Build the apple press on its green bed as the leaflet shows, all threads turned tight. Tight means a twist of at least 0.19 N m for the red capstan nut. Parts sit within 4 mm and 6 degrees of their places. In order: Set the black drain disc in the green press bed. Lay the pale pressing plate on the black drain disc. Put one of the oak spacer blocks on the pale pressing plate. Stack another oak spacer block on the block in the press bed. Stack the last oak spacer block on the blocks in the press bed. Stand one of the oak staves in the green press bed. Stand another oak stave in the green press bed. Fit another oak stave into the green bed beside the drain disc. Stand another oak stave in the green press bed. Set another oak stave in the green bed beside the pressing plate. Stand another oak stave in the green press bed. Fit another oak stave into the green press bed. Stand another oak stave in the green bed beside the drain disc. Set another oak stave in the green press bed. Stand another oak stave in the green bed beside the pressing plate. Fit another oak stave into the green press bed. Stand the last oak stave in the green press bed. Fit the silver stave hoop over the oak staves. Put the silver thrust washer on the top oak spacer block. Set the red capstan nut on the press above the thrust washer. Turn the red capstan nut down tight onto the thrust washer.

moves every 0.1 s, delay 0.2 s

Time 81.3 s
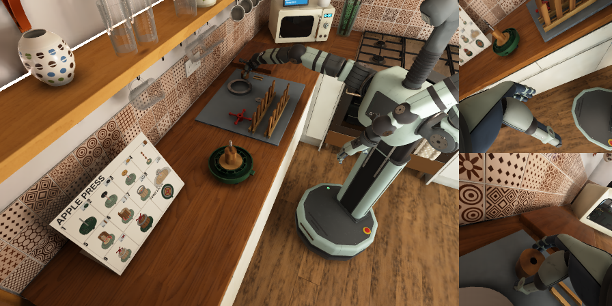C549 R522722622460591507517500598065t513500604i520577605m505578605r492534555e581649544 L621691419538592512592463493081t513510603i518411604m503411605r489410602e672584398

Rt500505500i500495500m500495500
R501499499t500505500i500495500m500495500
Rt499505500i500495500m500495500
Rt499505500i500495500m500495500
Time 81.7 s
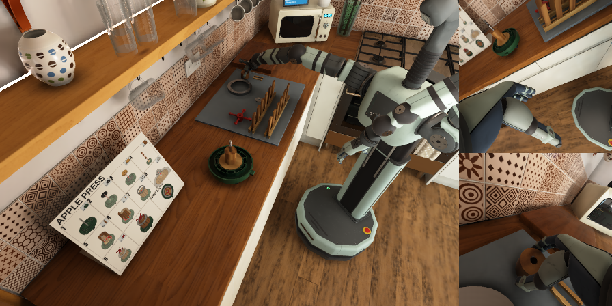C549 R522722622460591507517500598052t513506604i520571605m505571605r492534555e581649544 L621691419538592512592463493081t513510603i518411604m503411605r489410602e672584398

Rt500505500i500495500m500495500
Rt500499500i500495500m500501500
Rt500503500i500499500m500499500
Rt500510499i500497499m500496499r500500499
Rt501518498i499494499m500492499r500500497
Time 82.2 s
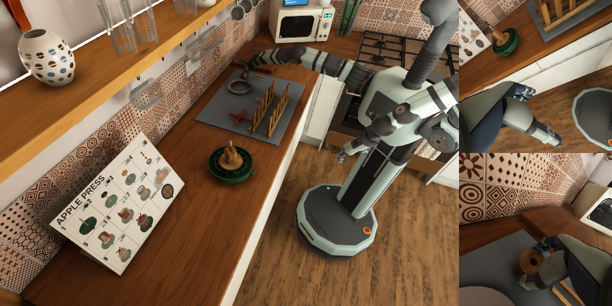C549 R522722622460591507517500598046t512509604i520566605m505569605r492534555e581649544 L621691419538592512592463493081t513510603i518411604m503411605r489410602e672584398

Rt501519497i499492499m500492498
Ri499491499m500490498
Ri499490499r500500498
Rt501518498r500500498
R502496499i499491499r500500498
R502485499
R502473499r500500498
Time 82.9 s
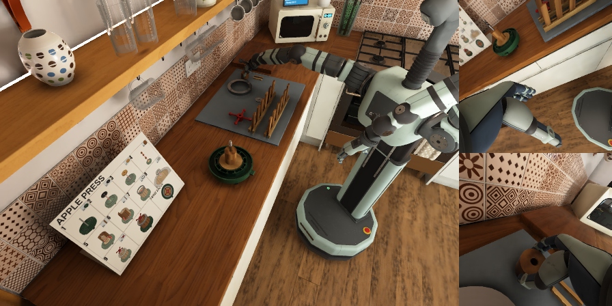C549 R522722622460591507517500598044t512510604i520565605m505568605r492534551e581649543 L621691419538592512592462493081t513510603i518411604m503411605r489410602e672584398

R502465499
R503464499e501479494
R502470500r500501498
R501479499
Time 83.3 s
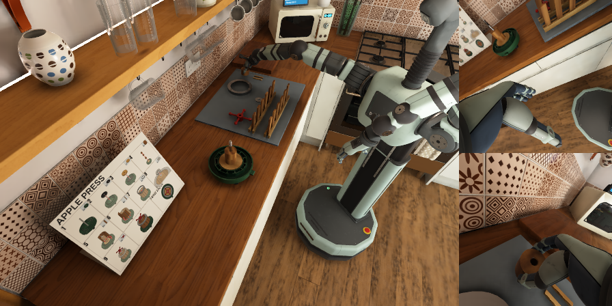C549 R522712622460591507517500598044t512510605i520565605m505568605r492534549e581640542 L621691419538592512592462493081t513510603i518411604m503411605r489410602e672584398

R502489500
hold
R502498500r499501500
hold
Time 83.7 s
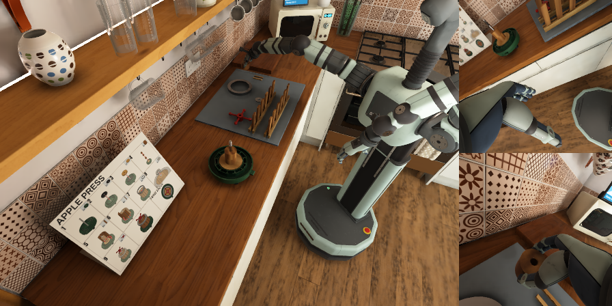C549 R522705622460591507517500598044t512510605i520565605m505568605r492535547e582637541 L621691419538592512592462493081t513510603i518411604m503411605r489410602e672584398

hold
B503504497
B509511492
B517519486
B524526481
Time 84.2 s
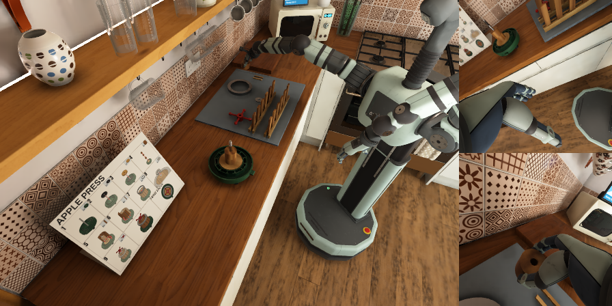C549 R523705622460591507518500598044t512510605i520565605m505568605r491536547e582637540 L621691419538592512592463493081t513510603i518411604m503411605r489410602e671584396

B531532476
B536538471
B541543467
B544547464
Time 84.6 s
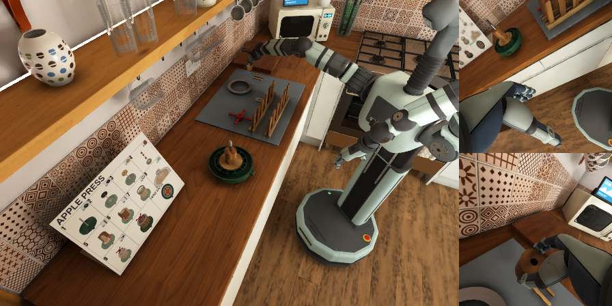C549 R527705616461591510524500597044t512510605i520565605m505568605r491536547e582636529 L613691407539592510592463487081t513510603i518411604m503411605r489410602e661584380

B547550462
B548551461
B549552461
B548551462
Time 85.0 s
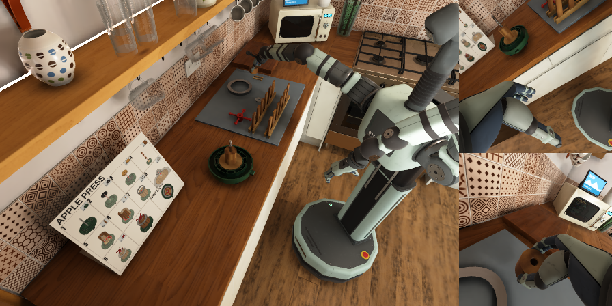C549 R536705606462591514534500594044t512510605i520565605m505568605r491536547e581637514 L599691389540592506590463477081t513510603i518411604m503411605r489410602e643584356

B547549463
B544546464
B540542467
B535538472
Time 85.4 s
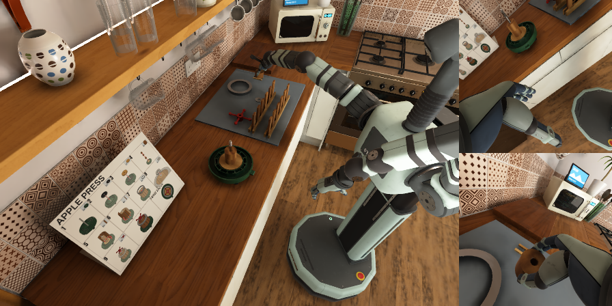C549 R543705593464591518544500590044t512510605i520565605m505568605r491536547e578637498 L582691371540592501587463468081t513510603i518411604m503411605r489410602e623584335

B529532477
B523525481
B516517486
Rt502519497 B509510492
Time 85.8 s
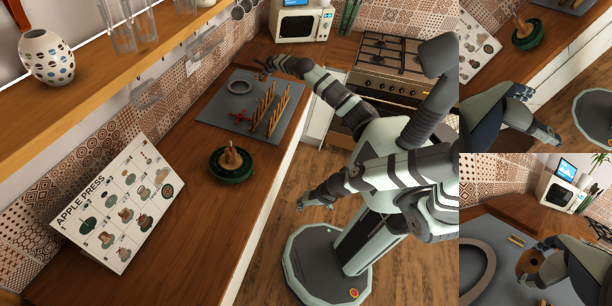C549 R547705584465591521551500586044t512510605i520565605m505568605r491536547e575637487 L569692359540592498584462461081t513510603i518411604m503411605r489410602e608584322

hold
hold
hold
hold
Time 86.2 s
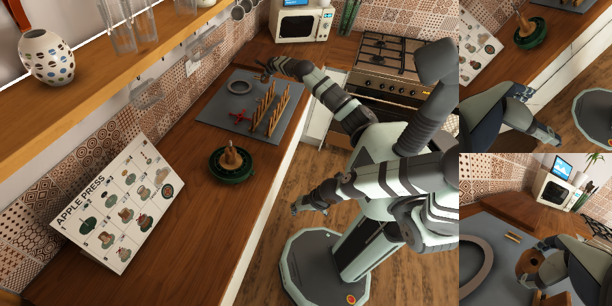C549 R549705582466591521553500585044t513510605i520565605m505568605r491536547e575637485 L565691357540592497583462459081t513510603i518411604m503411605r489410602e606584319

hold
R492494483500494500500
R486492470500489500500
R481488459500484500500
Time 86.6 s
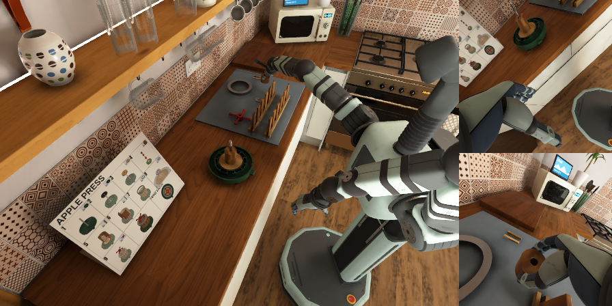C549 R549705582466591521552500585044t513510605i520565605m505568605r491536547e574635484 L566691357540592497583463459081t513510603i518411604m503411605r489410602e605584319

R478487454500482500500
R475487451500481500500
R474488451500481500500
R474488451499480500500
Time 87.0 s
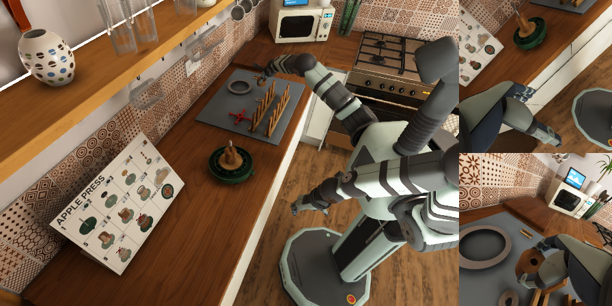C549 R539701565462591513531500595044t513510605i520565605m505568605r491536547e570621473 L566691357540592497583463459081t513510603i518411604m503411605r489410602e605584319

R474488451499480500500e495481474
R475487451499480500500
R476487450500481500500
R477487449500480500500
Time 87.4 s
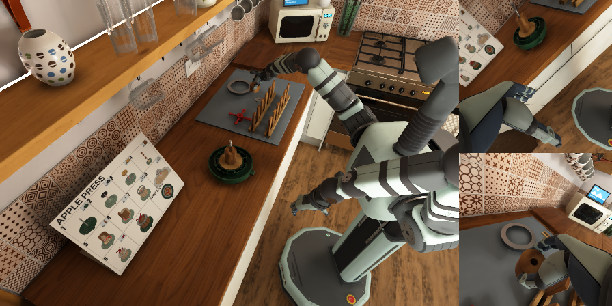C549 R528696544460592501503500600044t513510605i520565605m505568605r491536547e568612462 L566691357540592497583462459081t513510603i518411604m503411605r489410602e605584319

R478487449499480500500
R480487449499480500500
R481487448500480500500
R482487447500480500500
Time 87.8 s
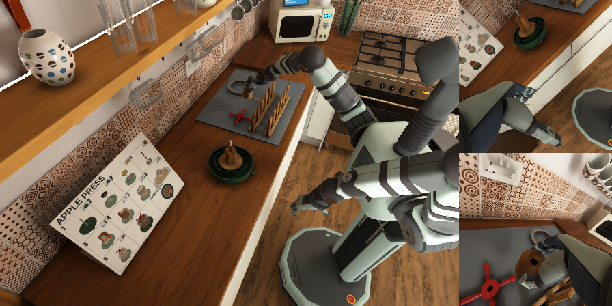C549 R517691523461592490475500597044t513510605i520565605m505568605r491536547e569605452 L566691357540592497583462459081t513510603i518411604m503411605r489410602e605584319

R483487446499480500500
R485487446499480500500e504491479
R487487446500480500500e503492478
R488487445500480500500
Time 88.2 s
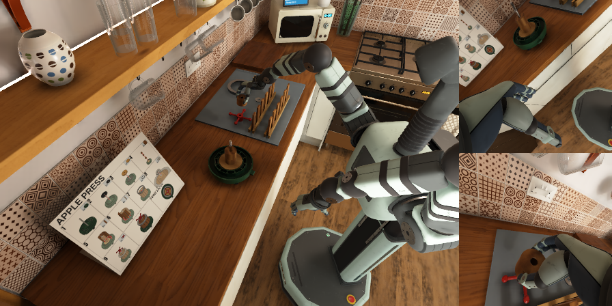C549 R509686501466592479448500585044t513510605i520565605m505568605r491536547e571600442 L566691357540592497583462459081t513510603i518411604m503411605r489410602e605584319

R489488444499480500500
R491488445499481500500
R492487445499481500500
R492487444500480500500
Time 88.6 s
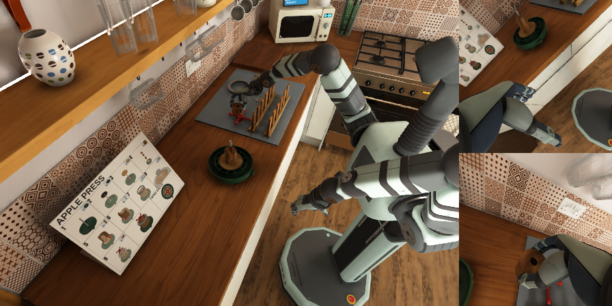C549 R504681478473592470426500567044t513510605i520565605m505568605r491536547e573596434 L566691357540592497583462459081t513510603i518411604m503411605r489410602e605584319

R493487444500480500500
R493488444500481500500
R493488444500481500500e502500482
R493489447500481500500e500502485
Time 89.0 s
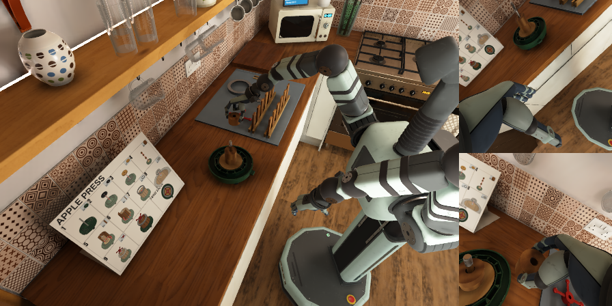C549 R501676455483592464410500544044t513510605i520565605m505568605r491536547e576594426 L566691357540592497583462459081t513510603i518411604m503411605r489410602e605584319

R494493454499483500500e498503489
R496502469499489500500e495504494
R499510484500495500500
R500509495
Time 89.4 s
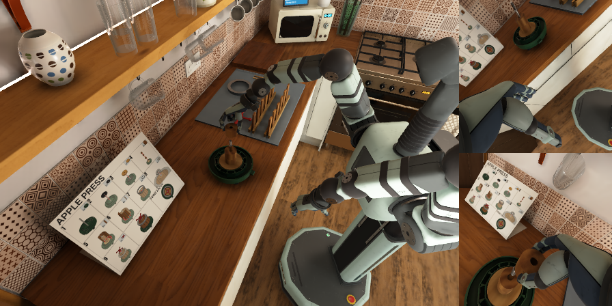C549 R497673434492592461402500520044t513510605i520565605m505568605r491536547e576595421 L566691357540592497583463459081t513510603i518411604m503411605r489410602e606584319

R501503499
hold
hold
hold
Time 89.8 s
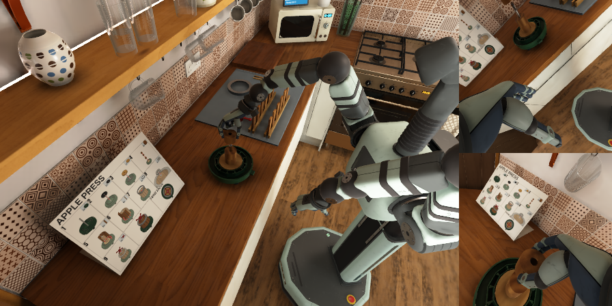C549 R497676432493592461402500518044t513510605i520565605m505568605r491536547e575596420 L566691357540592497583462459081t513510603i518411604m503411605r489410602e605584319

hold
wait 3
R502499501
hold
hold
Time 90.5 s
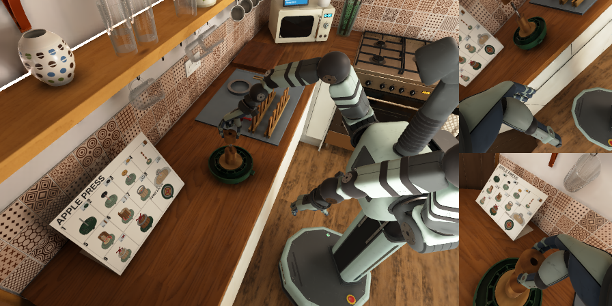C549 R497676432493592461402500518044t513510605i520565605m505568605r491536547e575596421 L566691357540592497583463459081t513510603i518411604m503411605r489410602e605584319

hold
R501500500
R501502500502499500500
R500504500
R500504500502500500500
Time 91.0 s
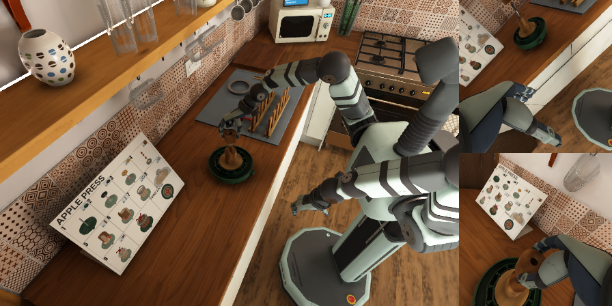C549 R497677432493592461402500518044t513510605i520565605m505568605r491536547e575596421 L566691357540592497583463459081t513510603i518411604m503411605r489410602e605584319

R501504500
R502504500
R502505500
R501505500
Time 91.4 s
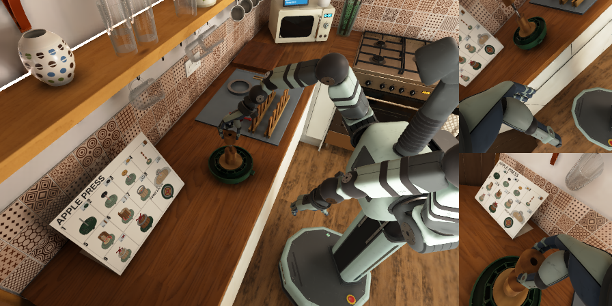C549 R497679433493593463402500518044t513510605i520565605m505568605r491536547e573597420 L566691357540592497583463459081t513510603i518411604m503411605r489410602e605584319

R501504499
R501504499
R502503499
hold
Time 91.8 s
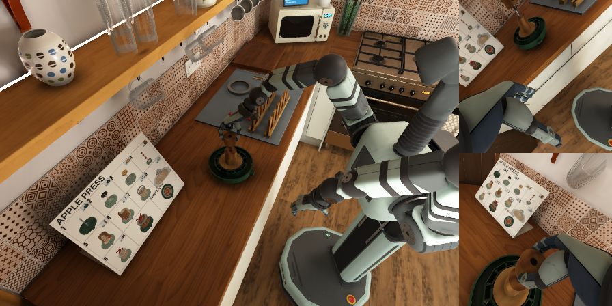C549 R497681433493593463402500518044t513510605i520565605m505568605r491536547e572598420 L566691357540592497583463459081t513510603i518411604m503411605r489410602e605584319

hold
R501499500
hold
R501505500
R501516500
R502522500
